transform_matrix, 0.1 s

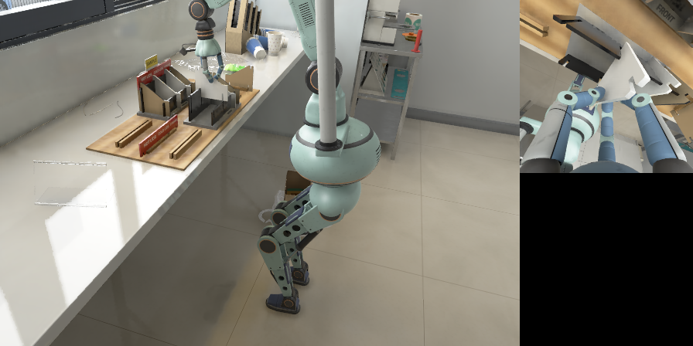R 382 24 1012, -15 0 -99, 2 -100 -1, 0, tips 0 -10 145, 4 5 144, -6 5 144. Base. Camera -254 1450 1544, 25 -82 -52, -95 -32 5
matrix: 0.988 0.021 -0.152 0.382 0.021 -1.000 0.002 0.024 -0.152 -0.005 -0.988 1.012; gripper: 0.000; thumb: 0.000 -0.010 0.145; index: 0.004 0.005 0.144; middle: -0.006 0.005 0.144
base: 0.000 0.000 0.000

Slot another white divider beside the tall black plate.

matrix: 0.988 0.018 -0.152 0.382 0.017 -1.000 -0.010 0.025 -0.152 0.008 -0.988 1.004; gripper: 0.030; thumb: 0.000 0.016 0.127; index: -0.023 -0.013 0.116; middle: 0.021 -0.013 0.118
